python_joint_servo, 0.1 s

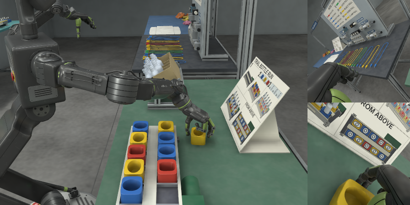R joints 87 63 -105 91 50 -61 82, 547 -428 32, 0 0 -100, 80 -60 0, 69, tips 15 5 124, 24 89 125, 7 88 125, -10 40 66, -21 39 60. L joints 108 95 -67 132 71 -89 52, 374 413 336, 30 10 -95, -89 -32 -31, 96, tips 15 12 123, 21 -106 124, 4 -106 125, -13 -107 122, -28 -104 102. Torso joints 352. Base. Camera -144 -1337 654, 43 81 -39, 88 -48 -2
right.servo_j([1.523, 1.105, -1.837, 1.597, 0.867, -1.070, 1.426])
right.gripper.move(0.069)
right.move_thumb(0.015, 0.005, 0.124)
right.move_index(0.024, 0.089, 0.125)
right.move_middle(0.007, 0.088, 0.125)
right.move_ring(-0.010, 0.040, 0.066)
right.move_little(-0.021, 0.039, 0.060)
left.servo_j([1.882, 1.659, -1.172, 2.311, 1.238, -1.548, 0.901])
left.gripper.move(0.096)
left.move_thumb(0.015, 0.012, 0.123)
left.move_index(0.021, -0.106, 0.124)
left.move_middle(0.004, -0.106, 0.125)
left.move_ring(-0.013, -0.107, 0.122)
left.move_little(-0.028, -0.104, 0.102)
torso.move(0.352)
base.move(0.000, 0.000, 0.000)

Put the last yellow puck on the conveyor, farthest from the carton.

right.servo_j([1.524, 1.105, -1.837, 1.598, 0.866, -1.070, 1.426])
right.gripper.move(0.063)
right.move_thumb(0.015, 0.011, 0.124)
right.move_index(0.024, 0.083, 0.125)
right.move_middle(0.007, 0.082, 0.125)
right.move_ring(-0.010, 0.040, 0.065)
right.move_little(-0.021, 0.039, 0.059)
